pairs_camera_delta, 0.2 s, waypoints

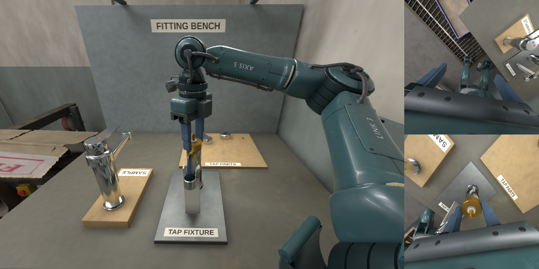R -23 18 437, -1 90 43, 53 -36 77, 45. L -329 -20 120, 0 90 43, 81 -25 53, 110. Base. Head -36 26. Camera 370, 0 -90 -43

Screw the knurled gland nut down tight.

R: position x=+0 y=+0 z=-1 rotation rx=-0.5 ry=+24.4 rz=+11.6 grip=-10 | L: position x=+0 y=+0 z=+0 | base forward=+0 left=+0 turn_left=+0.0
